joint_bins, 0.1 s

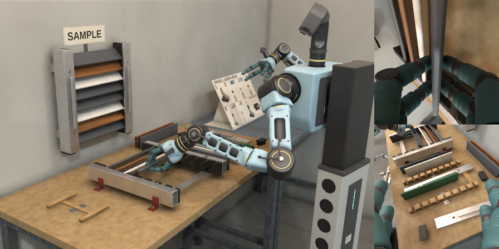R joints 44 47 -16 103 113 -87 56, 468 -150 322, 5 88 -48, 98 -13 -13, 112, tips 19 -66 131, 19 66 131, -19 66 131, -19 -66 131. L joints -37 23 48 126 30 -57 3, 352 580 87, 64 44 -63, -63 -16 -76, 4, tips 19 11 130, 19 -8 130, -19 -10 130, -19 10 131. Torso joints 698. Base. Camera -804 1476 694, 70 -65 -29, -68 -74 1

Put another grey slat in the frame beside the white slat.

128 128 128 128 128 128 128 255 128 128 128 128 128 128 128 128 128 128 128 128 131 130 125 123 126 130 128 0 128 128 128 128 128 128 128 128 128 128 128 128 128 128 128 128
